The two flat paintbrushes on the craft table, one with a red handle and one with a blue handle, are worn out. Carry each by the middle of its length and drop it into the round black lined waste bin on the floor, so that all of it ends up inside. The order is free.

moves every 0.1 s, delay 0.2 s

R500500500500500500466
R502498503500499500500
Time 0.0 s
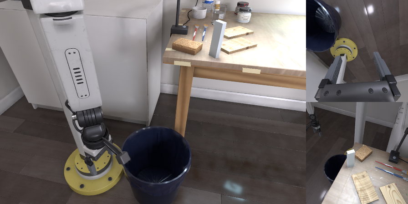C539 R462631338500600500452500412068

R506494509500497500500
R512487519500493500500
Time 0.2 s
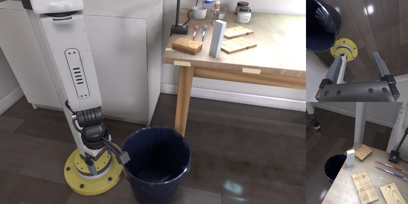C539 R462631338500600500452500412055

R519481529500488500500
R524476536500486500500
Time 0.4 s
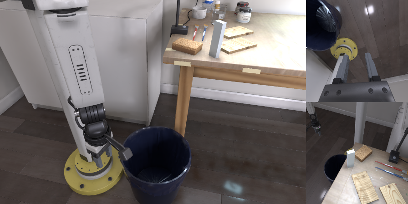C539 R464629340500600500454500411034

R526474540500485500500
R527473542500484500500
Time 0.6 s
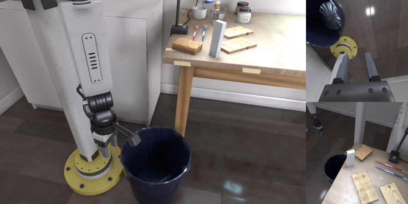C539 R468625347500600500463500407034

R527473542500484500500
R527472541501484500500
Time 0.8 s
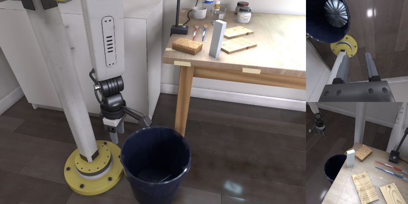C539 R474619356500600499474499403034

R527472541501484500500
R527473541500484500500
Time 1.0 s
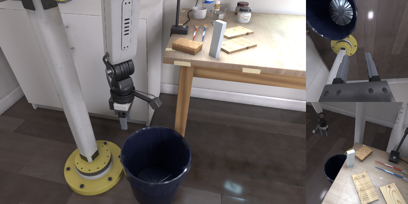C539 R480613365500600499486499401034

R526473541500484500500
R526473541501484500500
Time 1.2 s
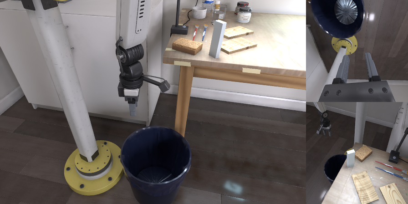C539 R485607374500600500498500400034

R527473541501484500500
R527473541500484500500
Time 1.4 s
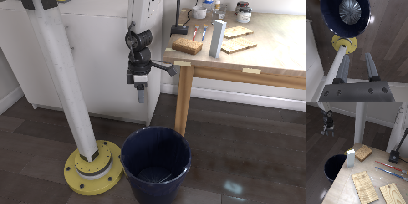C539 R490602381500600499507499400034

R527473541500484500500
R527473541501484500500
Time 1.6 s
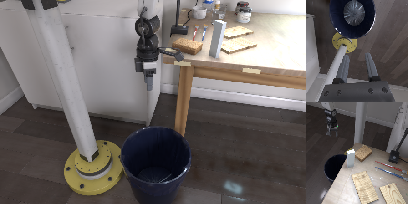C539 R497595392500600500522500402034

R528474542501484500500
R529476542500484500500
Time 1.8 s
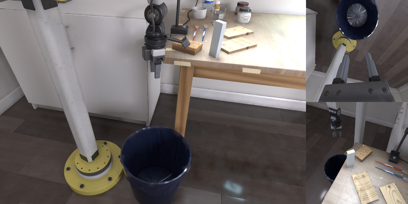C539 R503589401500600500533500406034

R529478542500484500500
R528479543500484500500
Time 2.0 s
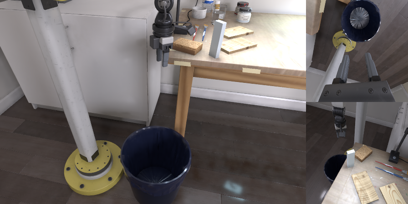C539 R509584410499600500544500410034

R529481545501484499500
R531484545501485499500
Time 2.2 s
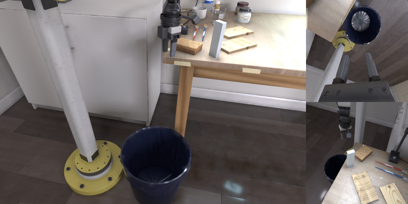C539 R515579419499600500555500416034

R532488545500484500500
R532492546500484500500
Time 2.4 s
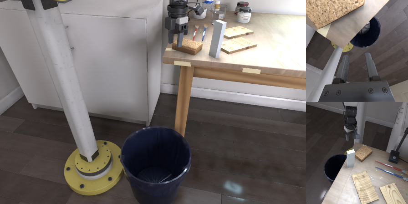C539 R521575429500600500564500423034

R532496546500484500500
R532500546500484500500
